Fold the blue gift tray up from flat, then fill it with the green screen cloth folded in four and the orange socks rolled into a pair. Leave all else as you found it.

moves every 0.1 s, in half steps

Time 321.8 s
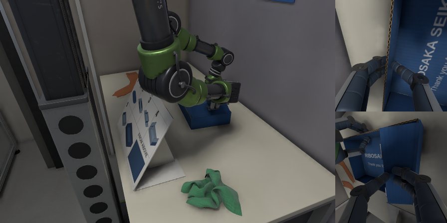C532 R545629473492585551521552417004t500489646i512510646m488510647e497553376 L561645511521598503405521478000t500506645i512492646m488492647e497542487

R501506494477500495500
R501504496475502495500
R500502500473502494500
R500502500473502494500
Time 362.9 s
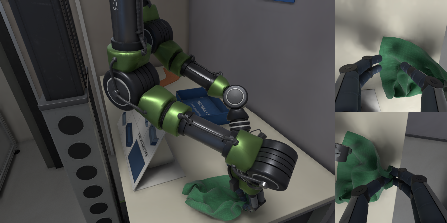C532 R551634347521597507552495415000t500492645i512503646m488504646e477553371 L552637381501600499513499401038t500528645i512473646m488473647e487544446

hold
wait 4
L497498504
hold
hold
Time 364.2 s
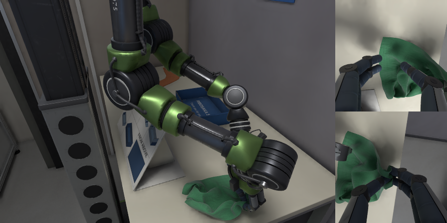C532 R551634347521597507552495415000t500492645i512503646m488504646e477553371 L552637381501600499513499401038t500528645i512473646m488473647e487544445

L531500498
L531500496500506500500
L525500499
hold
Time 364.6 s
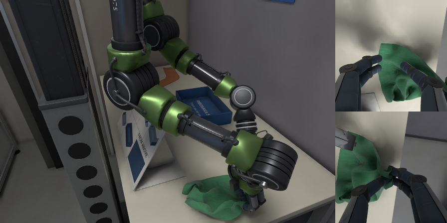C532 R551634347521597507552495415000t500492645i512503646m488504646e477553371 L557638380500600499510499401038t500528645i512473646m488473647e493541442

hold
hold
hold
hold
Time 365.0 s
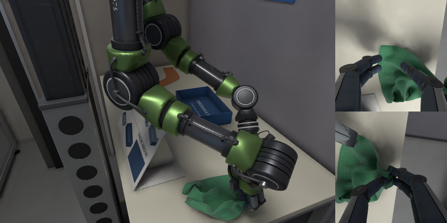C532 R551634347521597507552495415000t500492645i512503646m488504646e477553371 L558638380501600499510499400038t500528645i512473646m488473647e494540442

R498508500e502510498 L498508500e502510498
R498524500e502528498 L498526500e502526498
R498544502e502544498 L498544500e502542498
R498554502e500554498 L498554502e502554498
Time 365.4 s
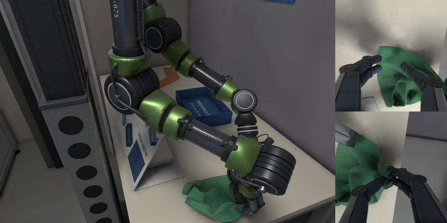C532 R551639347521597507552495415000t500492645i512503646m488504646e477556371 L558642380501600499510499400038t500528645i512473646m488473647e494543442

R498552502e500556500 L498552502e500556502
R498538502e500542500 L498538502e500544502
hold
hold
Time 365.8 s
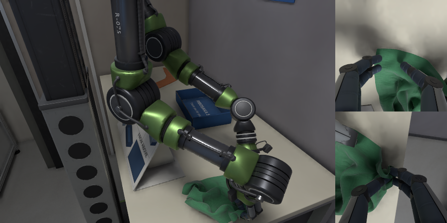C532 R551644347521597507552495415000t500492645i512503646m488504646e477564371 L558648380501600499510499400038t500528645i512473646m488473647e494550442

hold
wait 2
L500502502
L502504500
L506512501
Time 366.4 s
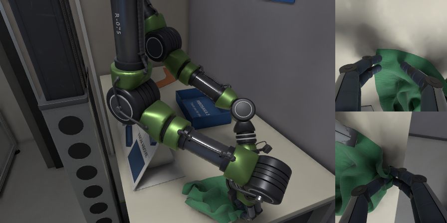C532 R551645347521597507552495415000t500492645i512503646m488504646e477564371 L558649380501600499510499400038t500528645i512473646m488473647e495550442

L508516502
L505518503
L504512503
hold
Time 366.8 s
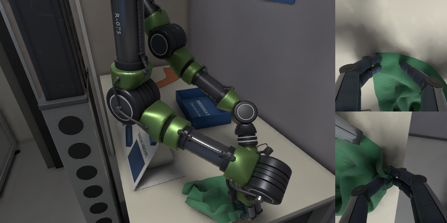C532 R551645347521597507552495415000t500492645i512503646m488504646e477564371 L559651380500600499510499400038t500528645i512473646m488473647e499547439

L500502500
hold
hold
hold
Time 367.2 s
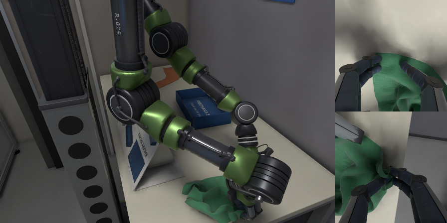C532 R551645347521597507552495415000t500492645i512503646m488504646e477564371 L560652380501600499510499400038t500528645i512473646m488473646e500546438

hold
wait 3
L498502502
hold
L498504502
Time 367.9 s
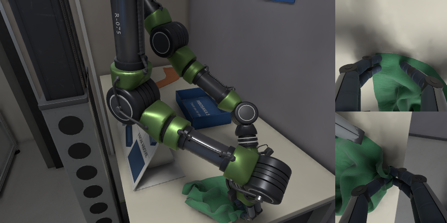C532 R551645347521597507552495415000t500492645i512503646m488504646e477564371 L560652380500600499510499400038t500528645i512473646m488473646e500546438

hold
Lm500500501
Li500500501
hold
Li500499501
hold
Lm500500501
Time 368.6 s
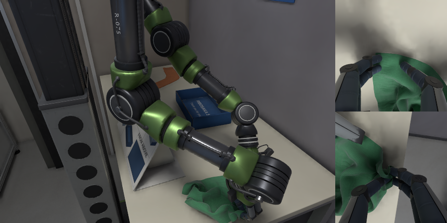C532 R551645347521597507552495415000t500492645i512503646m488504646e477564371 L560652380500600500510500400038t500528645i512473647m488473646e501545438

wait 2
L495502503t500496500i500505500m500505500
hold
Lt500496500i500505500
L495500503t500496500i500505500m500504500
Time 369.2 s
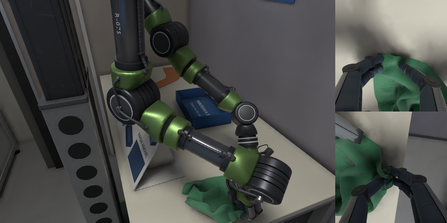C532 R551645347521597507552495415000t500492645i512503646m488504646e477564371 L560652380501600500510499400030t500524645i512478646m488477646e500545438

Lt500496500i500505500m500504500
Lt500496500
L498502502t500496500i500504500m500504500
Lt500496500i500504500
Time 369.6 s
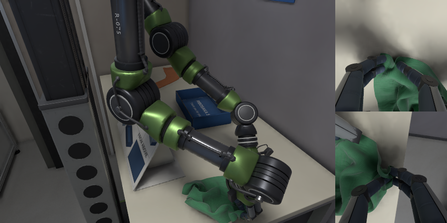C532 R551645347521597507552495415000t500492645i512503646m488504646e477564371 L560652380501600499510499400020t500519645i512483646m488481646e500546438

Lt500496500i500504500m500504500
Lt500496501i500504501m500503501
Lt500496501i500504501m500503501
Lt500496500i500504500m500503500
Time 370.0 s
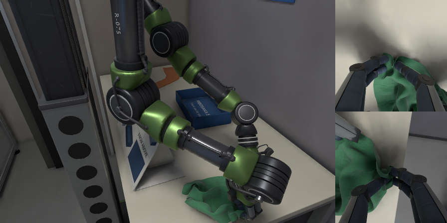C532 R551645347521597507552495415000t500492645i512503646m488504646e477564371 L560652380501600499510499400011t500515646i512488647m488485646e500545438

L495504503t500494500i500505500m500504500
Lt500494500i500505500m500504500
L495502503t500495500i500504500m500504500
L495502503t500495500i500505500m500504500
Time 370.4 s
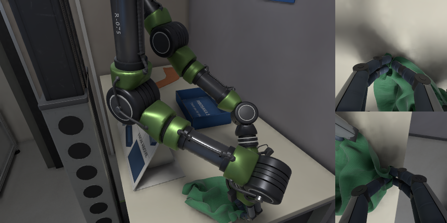C532 R551645347521597507552495415000t500492645i512503646m488504646e477564371 L560652380501600499510499400001t500509646i512492647m488489646e500545438

Lt500495500i500505500m500504500
Lt500499500i500505500m500504500
Li500501499m500505500
Li500501499m500506500
L495502503t500499499m500506499
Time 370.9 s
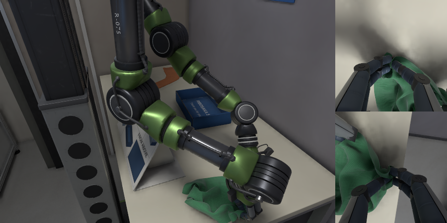C532 R551645347521597507552495415000t500492645i512503646m488504646e477564371 L560652380501600499510499400000t500509646i512493647m488493647e500546438

Lm500506499
Lt500495498i500504499m500503499
Lt500491497i500506498m500504498
Lt500489496i500508497m500506497
hold
Lt500489495
hold
L495504503
hold
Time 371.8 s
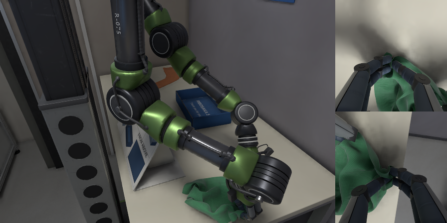C532 R551645347521597507552495415000t500492645i512503646m488504646e477564371 L560652380501600499510499400000t500509646i512493647m488493647e500546438

hold
hold
L495502503
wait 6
L495504503
hold
hold
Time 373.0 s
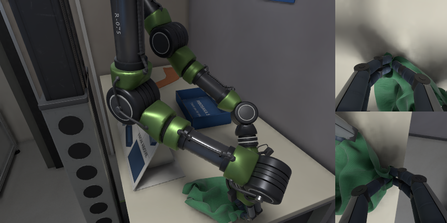C532 R551645347521597507552495415000t500492645i512503646m488504646e477564371 L560652380501600499510499400000t500509646i512493647m488493647e500546438

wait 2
R500494500 L495498503e502494498
R500480500e502482498 L495486503e502480498
R500462502e500464500 L495466503e502464500
R498446502e500450500 L498448502e500450500
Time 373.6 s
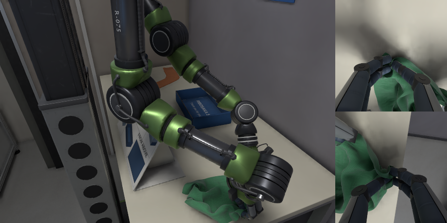C532 R551642347521597507552495415000t500492645i512503646m488504646e477562371 L560650380500600499510499400000t500509646i512493647m488493647e500544438

R496442501e500442500 L498440502e502442498
R496450501e502450498 L496450501e505446497
Re502466498 L496468501e505462497
hold
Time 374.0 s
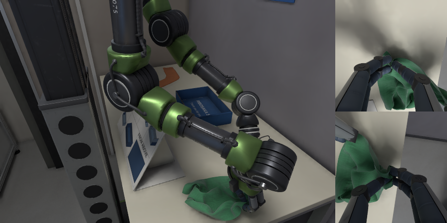C532 R551635347521597507552495415000t500492645i512503646m488504646e477554371 L559642380501600499510499400000t500509646i512493647m488493647e500536438

hold
hold
L500496502
hold
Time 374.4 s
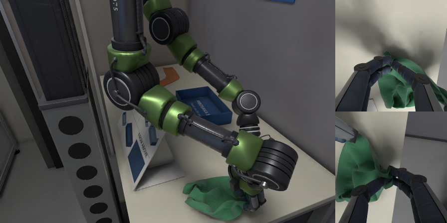C532 R551634347521597507552495415000t500492645i512503646m488504646e477554371 L560642380501600499510499400000t500509646i512493647m488493647e500535438

hold
hold
R501492504 L499492506500500498500t500488494i500509496m500508496
R506486509501498496500 L502486511501500494500t500484492i500512494m500511495
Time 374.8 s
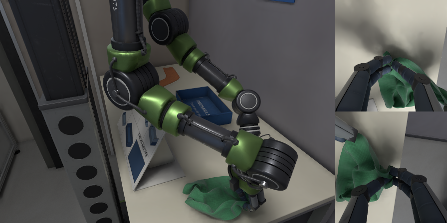C532 R551634347521597507552495415000t500492645i512503646m488504646e477554371 L560642380501600499510499400000t500509646i512493647m488493647e500535438

R516474522501496494500 L503472523502498488500t500483492i500513494m500512495
R524464532500494490500 L505458534504496482500m500512495
R531454539500492488500 L507446544504494478500
R534448542501490486500 L510440549505494477500
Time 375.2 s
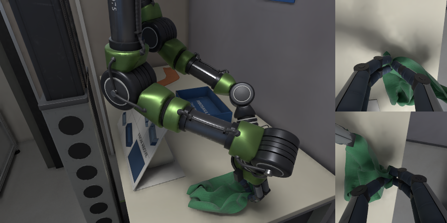C532 R555629352526596508555493417000t500492645i512503646m488504646e476553371 L562635385510600501511500401000t500509646i512492647m488494647e490543445

R536446542501490484500 L512438551507494477500
R536448542501490484500 L512438550507494477500
R538448543501490484500 L512438550507494477500
R538446543503490484500 L512438551507494477500
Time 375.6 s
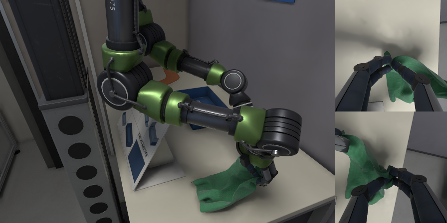C532 R561621358533594510558488420000t500492645i512503646m488504646e474553370 L564626393522598505515501401000t500509646i512492647m488494647e480548453

R536446544503492486500 L512438551507494475500
R536446544503492486500 L512438551507494475500
R536448544501490486500 L512440550507494475500
R538448545501490484500 L512440550505494477500
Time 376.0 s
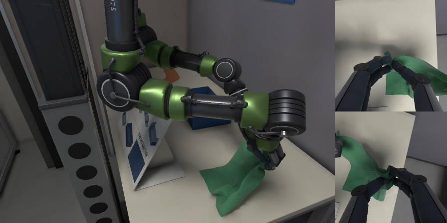C532 R568612365539591513561485422000t500492645i512503646m488504646e474553369 L567617401534594509518503402000t500509646i512492647m488494647e473551458

R537450547501490486500 L512442551505494477500
R537450549501492486500 L513442554505494477500
R536452550500494488500 L515444554506496481500
R536452550500494488500 L517446557503496484500
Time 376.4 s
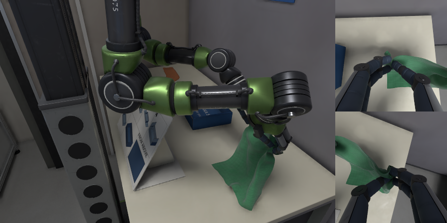C532 R574605372545588515563480425000t500492645i512503646m488504646e475553368 L569608409544589512521503402000t500509646i512492647m488494647e467553463

R536454552500494488500 L518450559503496486500
R538456553500494488500 L520452559502496488500
R538456553500494488500 L520452559502496488500
R538456553500494488500 L518452561502496488500
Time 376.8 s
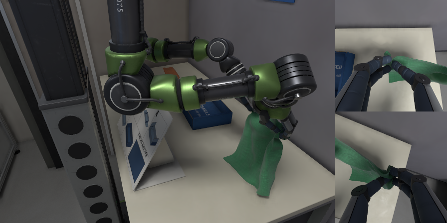C532 R580598380550585516564476427000t500492645i512503646m488504646e478554366 L573600418549586514523502403000t500509646i512492647m488494647e464553465

R536454552500492490500 L518452561502496488500
R536456552500492490500 L520452561502496488500
R536454552500494490500 L520452561502496488500
R536456552499494487500 L520452561500496488500
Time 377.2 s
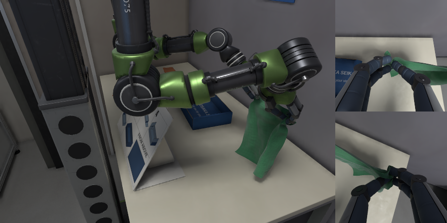C532 R586591388554583518565473430000t500492645i512503646m488504646e482554365 L576593428554582516525502403000t500509646i512492647m488494647e462554467

R536456550499494487500 L518452559500496488500
R535458548500494488500 L517456557502496490500
R527466538 L515464546502498490500
R521474529501496494500 L509474535
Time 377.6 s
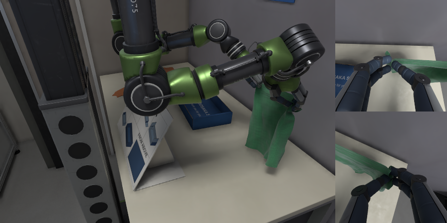C532 R592585395558579519566469431000t500492645i512503646m488504646e487554365 L580586436559579517527501404000t500509646i512492647m488494647e460554468

L504484519501498496500
R504492509
L499496504
hold
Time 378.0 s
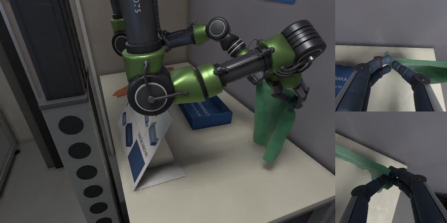C532 R593584397558579520566468432000t500492645i512503646m488504646e489554365 L580585438559579518527501404000t500509646i512492647m488494647e460554469

hold
hold
hold
hold
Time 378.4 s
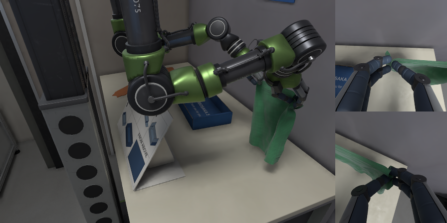C532 R593584397558579520566468432000t500492645i512503646m488504646e489554365 L580585438559579518528501404000t500509646i512492647m488494647e460554469

hold
hold
hold
hold
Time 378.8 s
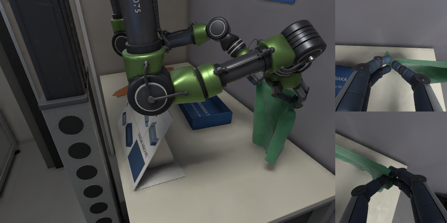C532 R593584397558579520566468432000t500492645i512503646m488504646e489554365 L580585438559579518528501404000t500509646i512492647m488494647e460554469

hold
hold
hold
hold
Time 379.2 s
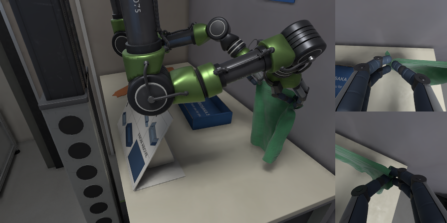C532 R593584397558579520566468432000t500492645i512503646m488504646e489554365 L580585438559579518528501404000t500509646i512492647m488494647e460554469

hold
hold
hold
hold
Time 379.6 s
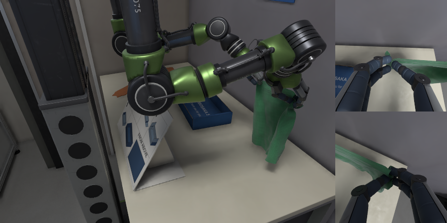C532 R593584397558579520566468432000t500492645i512503646m488504646e489554365 L580585438559579518528501404000t500509646i512492647m488494647e460554469

hold
hold
hold
hold
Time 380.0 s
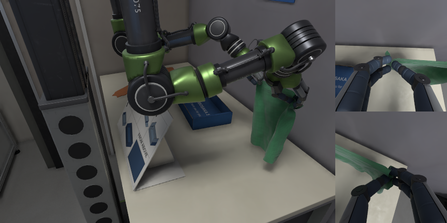C532 R593584397558579520566468432000t500492645i512503646m488504646e489554365 L580585438559579518528501404000t500509646i512492647m488494647e460554469

hold
hold
hold
hold
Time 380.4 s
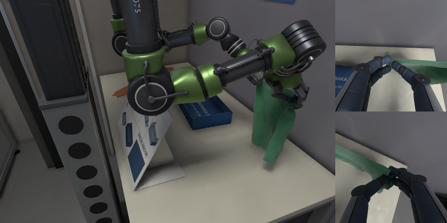C532 R593584397558579520566468432000t500492645i512503646m488504646e489554365 L580585438559579518528501404000t500509646i512492647m488494647e460554469

hold
hold
hold
hold
hold
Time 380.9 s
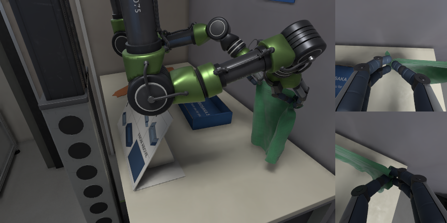C532 R593584397558579520566468432000t500492645i512503646m488504646e489554365 L580585438559579518528501404000t500509646i512492647m488494647e460554469

R502500500 L502498502
R509502504 L509498504
R523506509 L525496509
R536508514 L538496512
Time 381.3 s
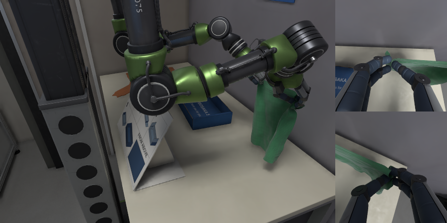C532 R595585397558579520566468432000t500492645i512503646m488504646e490554366 L582585438559579518528501404000t500509646i512492647m488494647e461554468

R545512518 L548496516
R551512519 L554496517
R553514519 L556496518
R553512519 L553496519
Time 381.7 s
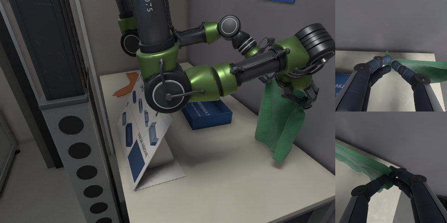C532 R603587400558579520566468432000t500492645i512503646m488504646e497554367 L590585440559579518528501404000t500509646i512492647m488494647e469553467

R543514517 L544498515
R532516513 L531502510
R507520504498500502500 L505512503500500502500
R484524497 L482518496
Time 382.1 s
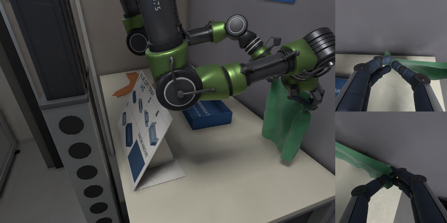C532 R609590402558579519566468432000t500492645i512503646m488504646e503553367 L596585442559579518528501404000t500509646i512492647m488494647e474552466

R463526490497500504500 L461524490499500504500
R454528486499500504500 L452528486497500504500
R448530483499500504500 L448528485497500505500
R448530483499500506500 L448530483
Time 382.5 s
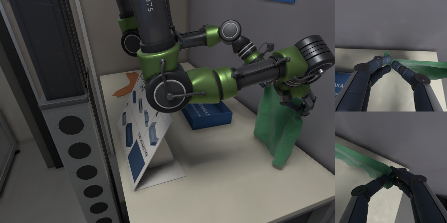C532 R602595400556581519567469432000t500492645i512503646m488504646e498553367 L589590440557581517528500404000t500509646i512492647m488494647e469553467

R448532485 L450530484499500506500
R450532485497500505500 L450534485499500506500
R452534486497500505500 L452534486499500506500
R452534486497500505500 L450534485497502505500
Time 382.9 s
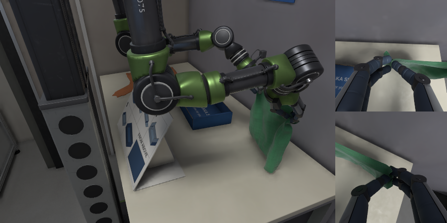C532 R595600398554582518568470433000t500492645i512503646m488504646e491554366 L582595438554582516527501404000t500509646i512492647m488494647e463554468

R452534486499500506500 L452532484497500505500
R450534485499500506500 L452534486497500505500
R452534486498500508500 L452534484499500506500
R452536484 L452536486499500506500
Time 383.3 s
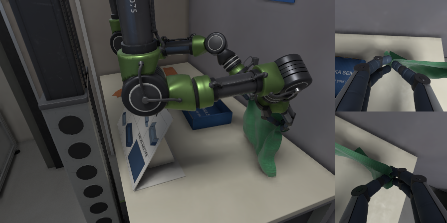C532 R588605396551584517569472433000t500492645i512503646m488504646e486554365 L575600436552584515527500404000t500509646i512492647m488494647e458554469

R454536484496500507500 L452534484498500508500
R452538486496500507500 L454536486496500507500
R454538486496500507500 L454538486496500507500
R454538486498500508500 L456538487496500507500
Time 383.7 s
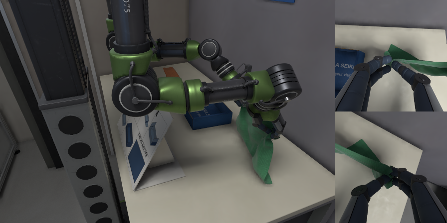C532 R580612393548587516570474434000t500492645i512503646m488504646e481554365 L567606433549586514527500404000t500509646i512492647m488494647e454554470

R454538486498500508500 L456538487498500508500
R456538487498500508500 L456538487498500508500
R456540487496500507500 L456540487498502508500
R456540487496500507500 L456540487496502507500
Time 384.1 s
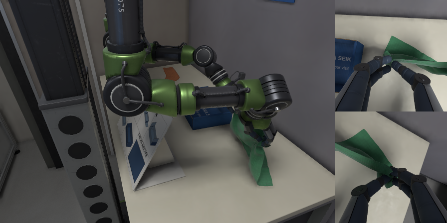C532 R574618391544589515571476434000t500492645i512503646m488504646e477554364 L561613431545588513527501404000t500509646i512492647m488494647e451554471

R456540487496500507500 L458542487496500507500
R458540487496500509500 L458540487496500509500
R458540487498500510500 L460540488496500509500
R462540488498500510500 L462538488496500509500
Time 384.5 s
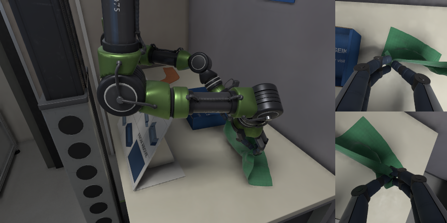C532 R567624389540591513572478434000t500492645i512503646m488504646e474553364 L555619429541591511527500404000t500509646i512492647m488494647e449554472

R468532489 L468532489
R477522493 L475524493499500506500
R485512495498500502500
hold
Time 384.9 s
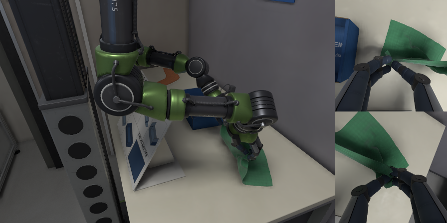C532 R564628388537592513573479434000t500492645i512503646m488504646e472553364 L551623428538592511527500404000t500509646i512492647m488494647e448554473

R496502499
hold
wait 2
R494500501500502502500 L498500502500504500500
R489502502500506502500 L497504504500508500500
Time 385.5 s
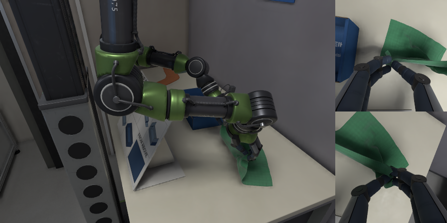C532 R564628388537592512573479434000t500492645i512503646m488504646e472553364 L551623428538592510527500404000t500509646i512492647m488494647e448554473

R481506504499510504500 L498510510500516502500
R472510506499514506500 L497514514500524502500
R466512507498518508500 L498516518499532504500
R461514508498520508500 L498518518499536504500
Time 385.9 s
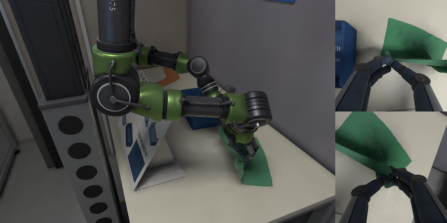C532 R560630388535593509569481430000t500492645i512503646m488504646e470553364 L551625429537593506516500401000t500509646i512492647m488494647e448554472

R461516508498522508500 L498518518499538504500
R460516508496522507500 L500520518499536504500
R461516508496522509500 L507518514499532504500
R461516508496522509500 L516516510499526504500
